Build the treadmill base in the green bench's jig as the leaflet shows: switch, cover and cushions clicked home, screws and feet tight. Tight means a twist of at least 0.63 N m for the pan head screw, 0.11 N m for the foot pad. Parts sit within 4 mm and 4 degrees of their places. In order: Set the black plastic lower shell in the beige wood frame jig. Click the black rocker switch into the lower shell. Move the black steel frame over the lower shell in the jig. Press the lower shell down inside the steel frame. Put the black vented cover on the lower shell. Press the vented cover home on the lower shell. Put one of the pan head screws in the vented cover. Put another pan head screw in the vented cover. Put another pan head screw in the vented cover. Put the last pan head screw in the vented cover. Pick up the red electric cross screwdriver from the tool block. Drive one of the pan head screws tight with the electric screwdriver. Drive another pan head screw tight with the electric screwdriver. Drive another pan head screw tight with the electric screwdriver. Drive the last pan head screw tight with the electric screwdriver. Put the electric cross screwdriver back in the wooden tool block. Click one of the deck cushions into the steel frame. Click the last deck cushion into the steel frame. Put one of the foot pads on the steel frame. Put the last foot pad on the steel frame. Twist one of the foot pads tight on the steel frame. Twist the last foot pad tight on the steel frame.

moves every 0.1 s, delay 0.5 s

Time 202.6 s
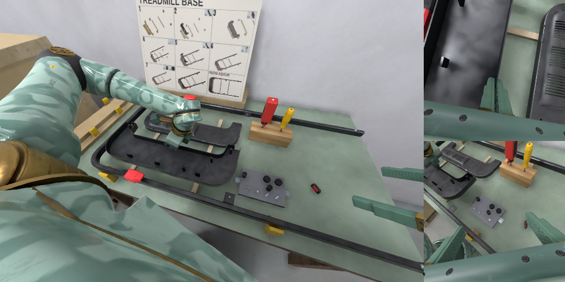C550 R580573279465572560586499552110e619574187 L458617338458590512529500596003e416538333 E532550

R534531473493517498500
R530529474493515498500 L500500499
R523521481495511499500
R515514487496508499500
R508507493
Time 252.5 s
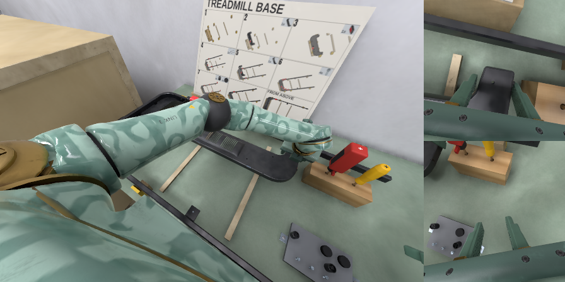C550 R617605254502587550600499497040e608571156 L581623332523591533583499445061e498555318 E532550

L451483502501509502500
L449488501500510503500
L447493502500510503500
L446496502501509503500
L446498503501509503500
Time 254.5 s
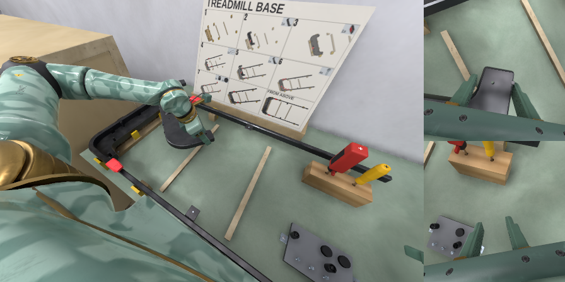C550 R617605254502587550600499497040e608571156 L490609344540591509529497404061e400541324 E532550

L446500487501512502500
L446500488502512502500e481503459
L446500490502513502500e486502463
L446500492502513502500e488499466
L445500494502513502500e492495473
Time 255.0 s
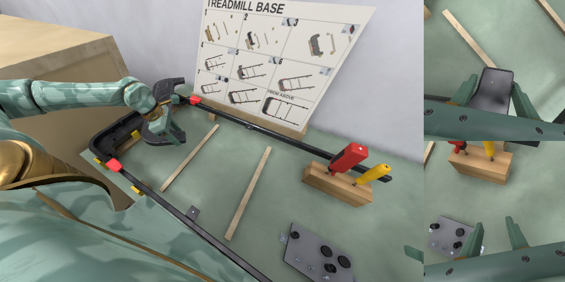C550 R617605254502587550600499497040e608571156 L464609342542591501506498400061e381543304 E532550

L445499496502513501500e494494477
L444500497502513501500e496494483
L445501497502513502500e497493487
L446504498502514502500e499492495
L448507499502514502500e500493499
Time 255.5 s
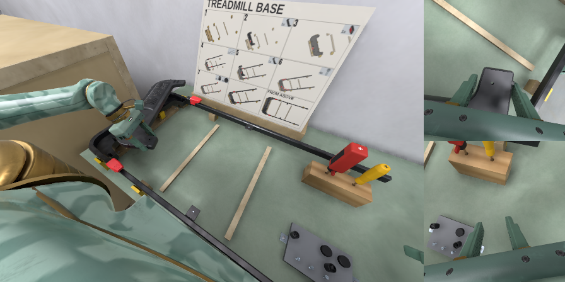C550 R617605254502587550600499497040e608571156 L439609336541591491484498401061e372544284 E532550

L455508500501511501500e501494503
L464508501501509501500e501496504
L475507501502506501500e501498504
L484505501502504501500e500501500
L492503500502502501500e499503498
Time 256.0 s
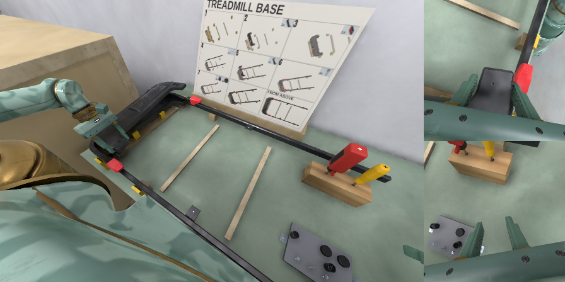C550 R617605254502587550600499497040e608572156 L409610333538591481456499410060e370540277 E532550

L497501501e499502497
Le500498499
L500499501503500499500
hold
L500499500
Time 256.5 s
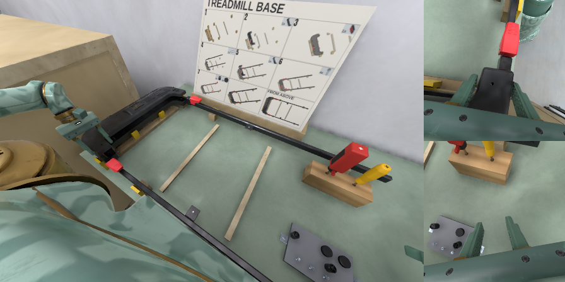C550 R617604254502587550600499497040e608571156 L392613333534591475443498418060e370538279 E532550

hold
hold
hold
hold
L500500500504500500500
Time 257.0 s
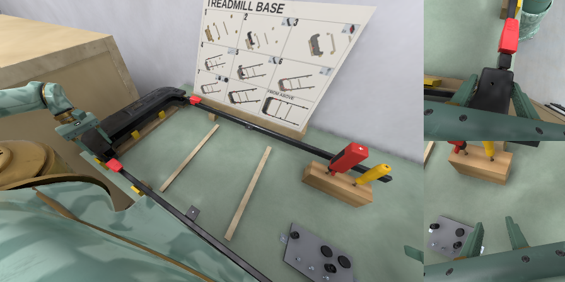C550 R617605254502587550600499497040e608571155 L391614333533591475442499418060e370538279 E532550

L500503500504501501500
L500505499505501502500
L501507499505501503500
L500506500505501502500
L500504500504501501500
hold
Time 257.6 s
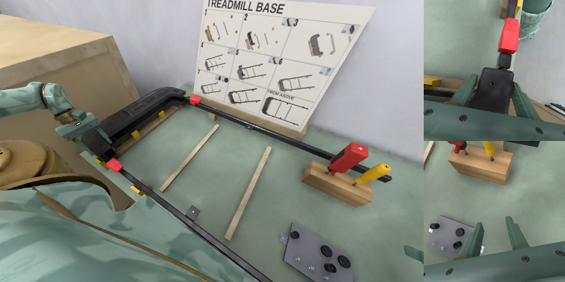C550 R617605254502587550600499497040e608571156 L391614333533591476442500418060e370538279 E532550

L500500500
L500499500502500500500
hold
hold
hold
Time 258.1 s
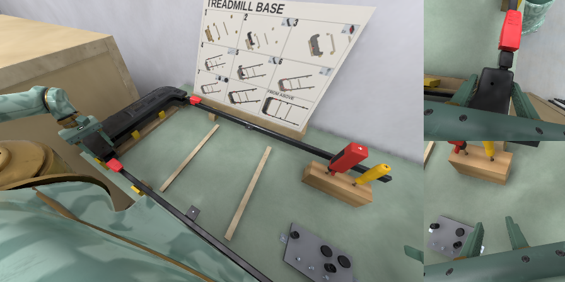C550 R617605254502587550600499497040e608571156 L391617333529594480441501419060e370538277 E532550

L500501500
L500503500
L500505500
L500506500502500500500
L500507500
L500507501
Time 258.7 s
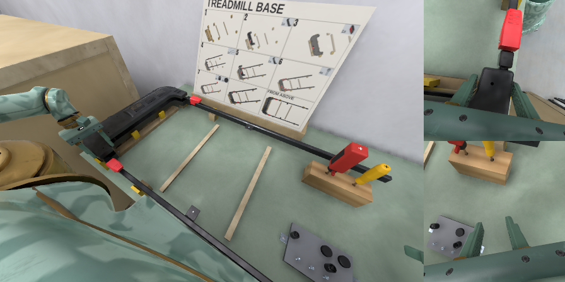C550 R617605254502587550600499497040e608571156 L391618333528594481441501419060e370538277 E532550

L500505501
L500504500
Le500504500
hold
hold
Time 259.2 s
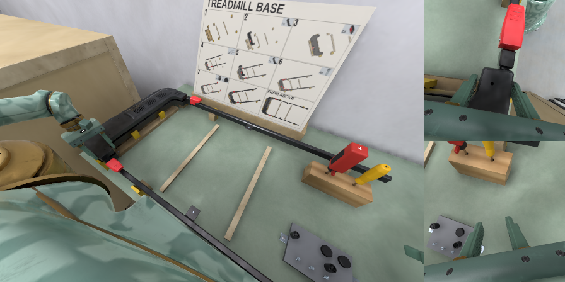C550 R617605254502587550600499497040e608571156 L391621332528594481441501419060e370539278 E532550

L500500500500500500518
hold
hold
L500499500
hold
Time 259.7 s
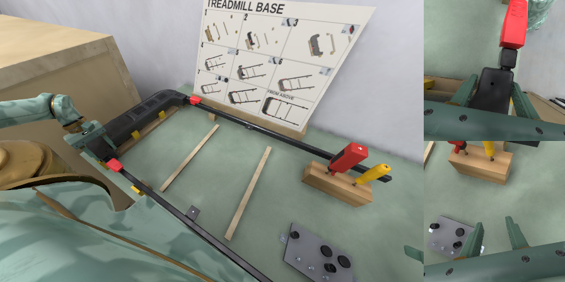C550 R617605254502587550600499497040e608571156 L391623333528594481441501419060e370539278 E532550

hold
hold
L498495501
L497489502e499502497
L495484503e499500496
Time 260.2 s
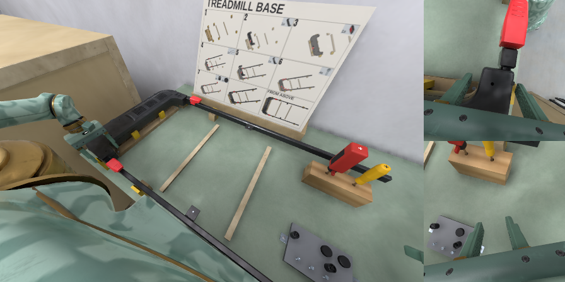C550 R617605254502587550600499497040e608571156 L391623333528594481441501419078e370539279 E532550

L495482504
L497486505499498500500
L500492507499494499500
L502495511500489498500
L504494515500485498500
L505495518500483498500
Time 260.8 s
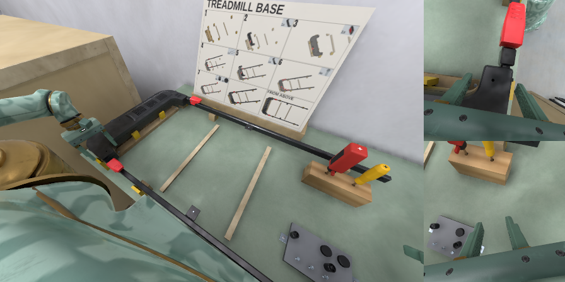C550 R617605254502587550600499497040e608571156 L390619334528594481441502419078e370540278 E532550

L505496521500481498500
L505498522500480497500
L505499522500480497500
L504500522501481498500e501509504
L504500522501481498500
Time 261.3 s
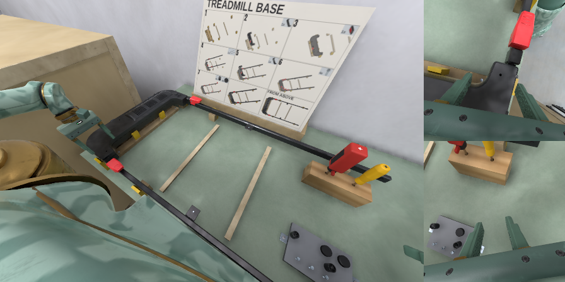C550 R617605254502587550600499497040e608571156 L390614339532593485453502412078e370539279 E532550

L504499523501481497500
L504500523500481498500
L505499523500480498500
L504499522501480498474
L503499522501480497500
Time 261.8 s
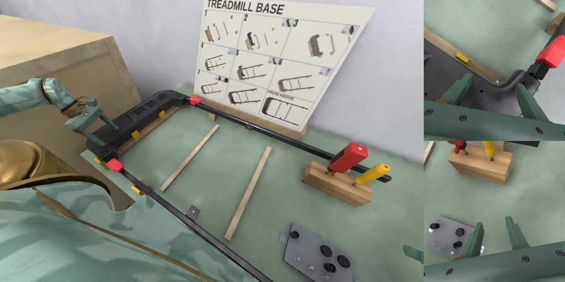C550 R617605254502587550600499497040e608572156 L393614350539592497486503401078e371543282 E532550

L503499523501481497460
L504499523500481498473e503505506
L504499523501481498487
L503499522501481498500
L503499521501482498500
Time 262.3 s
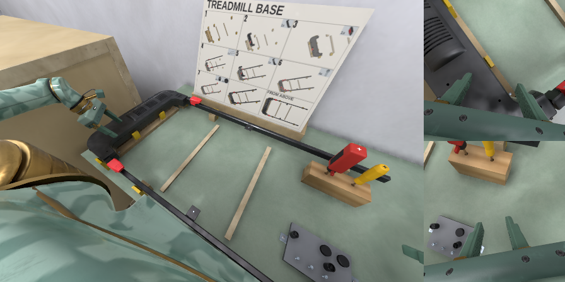C550 R617606254502587550600499497040e608572156 L395614362541590511521502402073e372545286 E532550

L502502518500484498500
L501505513500488499500
L500509507500493500500
L500510503
L500511500
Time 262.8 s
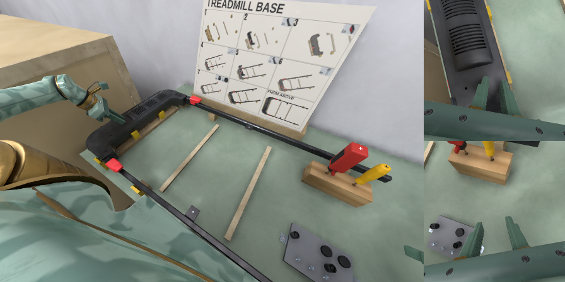C550 R616605254502587550600499497040e608571156 L397613373539588525553501415020e374545290 E532550

L500510500501500500500
L500509499
L499512499
L499514499
L500515499
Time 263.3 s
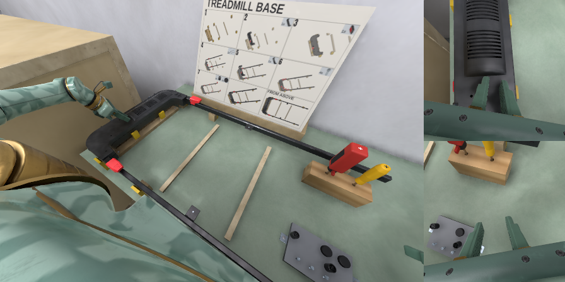C550 R617605254502587550600499497040e608571156 L397616380535588532568500426020e375545294 E532550

hold
hold
L500510499
L500505499
L504495497498502501500
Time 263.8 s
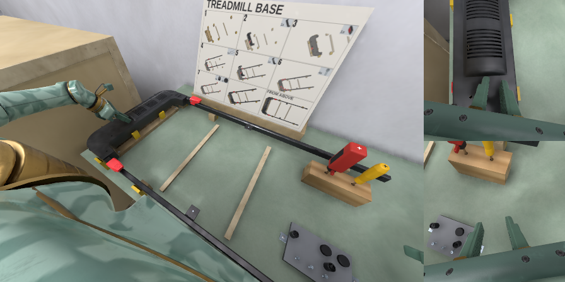C550 R616605254502587550600499497040e607571156 L397618381536587534568500427020e375546295 E532550

L509484494499504501500
L520476489500507501500e495499489
L530477483500510502500e495500489
L540485479500513503500e498499491
L546491476499515503500e498498496
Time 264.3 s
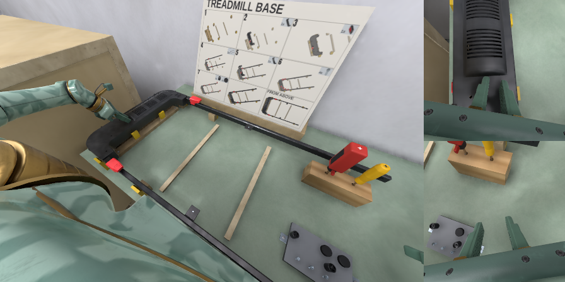C550 R617605254502587550600499497040e608571156 L397617380536587533568500426020e375545294 E532550

L549497474499515503500
L550498473499515502500
L550500472499516502500
L550500473499516502500
L550500473499516503500
